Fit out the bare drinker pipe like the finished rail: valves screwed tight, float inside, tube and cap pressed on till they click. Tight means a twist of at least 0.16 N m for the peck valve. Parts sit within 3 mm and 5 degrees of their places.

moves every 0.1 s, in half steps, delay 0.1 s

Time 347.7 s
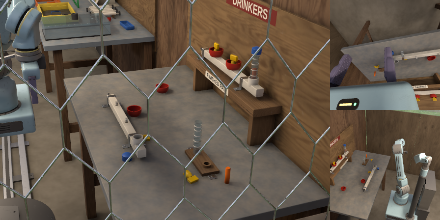C526 R408624539500600500467500594072e381549612

hold
B500496500
B500487500
B500475500
B500463500
B500452500
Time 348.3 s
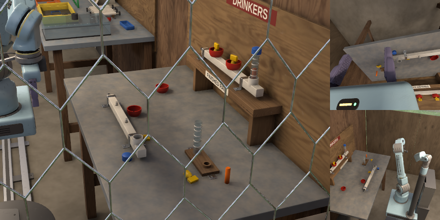C526 R413624527500600500467500594072e384549603

B500445500
B500441500
B500440500
B499442500
B499446500
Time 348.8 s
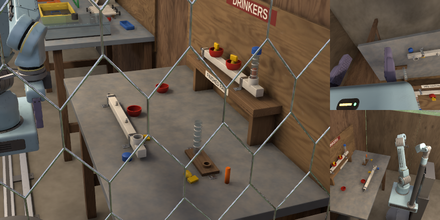C526 R422624499500600500467500594072e394549573

B500453500
B501463500
B500474500
B499486500
hold
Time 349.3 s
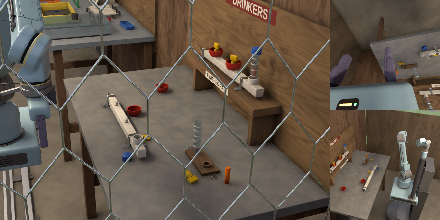C526 R428624481500600501467500594072e401549555

hold
hold
hold
hold
hold
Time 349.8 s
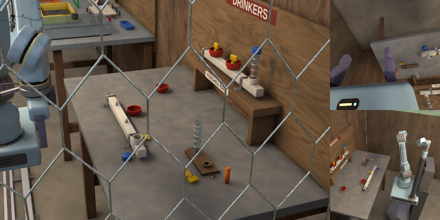C526 R428624482500600500467500594072e401549556

R504508522
R512516547500498500500
R519524578
R523532599500496500500
R527536613
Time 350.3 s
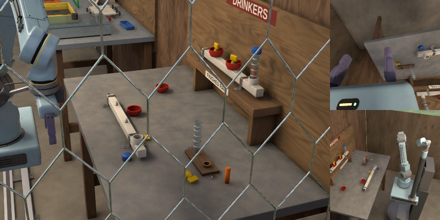C526 R432629498500600500465500594072e396546564

R527536613500496500500
R526536609500496500500
R524536610500496500500
R526536609
R527536611500496500500
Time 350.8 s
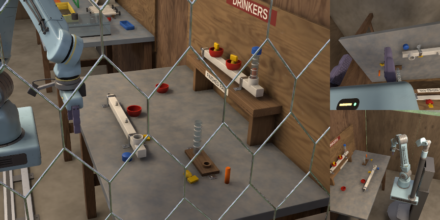C526 R440640531500600500462500593072e389542575

R527536613
R527536611502496499500
R527536613e513504538
R525536612500498500500
R525536613500496500500
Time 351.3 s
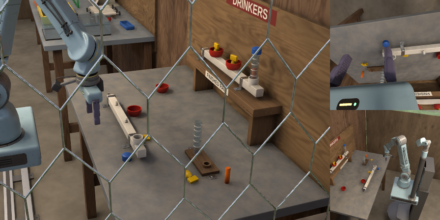C526 R447649559500600500460500592072e391543584

R526536609
R527536611502496499500
R527536611
R526536609500496500500
R527536611500496500500
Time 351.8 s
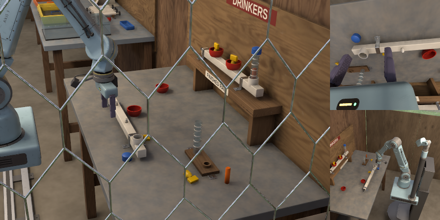C526 R454659590500600500456500590072e400547598

R525534612
R525534612502496499500
R526536609e525536570
R526536609500498500500e524540574
R527536613e522542573
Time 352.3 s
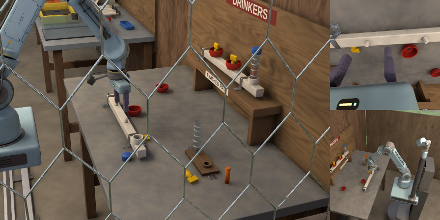C526 R462670624500600500454500589072e407556616

R527534607500498500500
R523532598
R519526584501498498500
R514518561
R509512539
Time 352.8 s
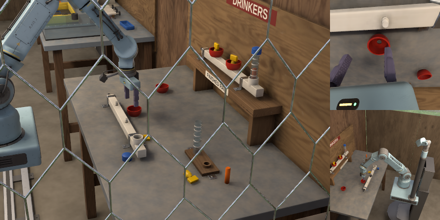C526 R467677645500600500453500588072e411567631

R506508521
R502502508
hold
hold
hold
R503514497
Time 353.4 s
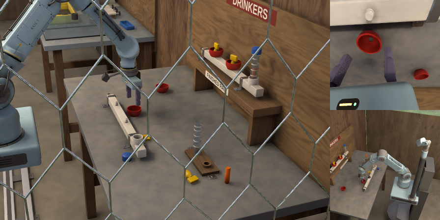C526 R468678648500600500453500588072e412568633

R505530494
R505538494
R503538495
R503534495
R503524497
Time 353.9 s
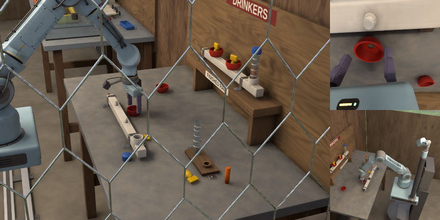C526 R469688647500600500453500588072e417573634

R501514498
R501506498
hold
R500500500
R500500500500500500482
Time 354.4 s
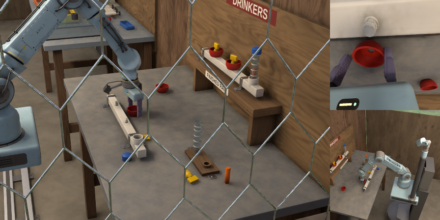C526 R469689646500600500453500588072e418575634

hold
R500500500
hold
hold
hold
R500480500500500500495
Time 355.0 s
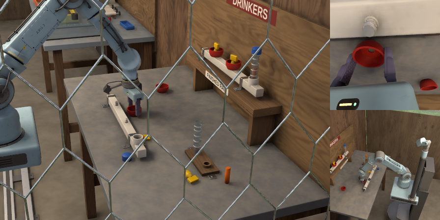C526 R469690646500600500453500588057e418575634

R498456501
R492428500500498500500
R485410500
R471404500498496501500
R457416502499494502500
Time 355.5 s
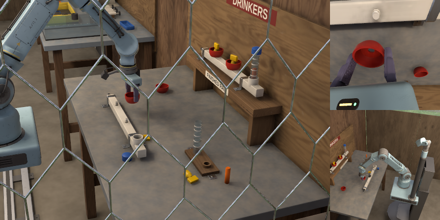C526 R466670647501600500451500587057e407563629

R449460505501492502500e450466488
R453506503500494500500e470486503
R466528506500496500500
R484528503
R496520499
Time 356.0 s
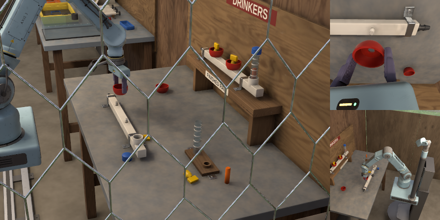C526 R455668648500600500447500585057e401559628

R498508501
hold
hold
R490506495
R480514489
R482524489499500498500
